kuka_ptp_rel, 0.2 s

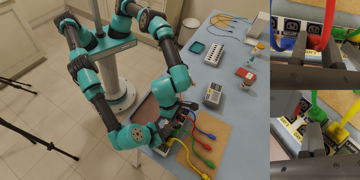R joints 5 79 33 -139 -65 -101, 900 -69 889, 19 82 -54, 97 -23 0, 0. L joints -15 74 33 136 -60 53, 876 -1 919, 45 21 -87, 42 -91 -1, 29. Camera 1037 -310 1554, -51 30 -81, 51 86 0

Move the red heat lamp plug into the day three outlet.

R: PTP_REL {A1 -0.01, A2 -0.04, A3 0.09, A4 0.01, A5 0.04, A6 -0.03}
R: GRIP(0.5)
L: PTP_REL {A1 -0.48, A2 -1.57, A3 4.15, A4 -1.12, A5 1.53, A6 2.48}
L: GRIP(0.0)
